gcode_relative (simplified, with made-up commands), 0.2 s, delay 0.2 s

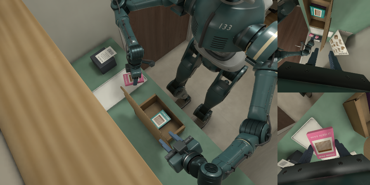R 417 -192 121, 16 -8 -98, 47 88 1, 69. L 550 200 330, -4 -82 -57, 100 -5 1, 35. Base. Camera 676 308 1060, -21 -39 -90, -76 64 -10

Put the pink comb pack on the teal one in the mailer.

T1 G91 G1 X5.4 Y52.8 Z0.1 A-0.3 B0.1 C6.5 S66.5
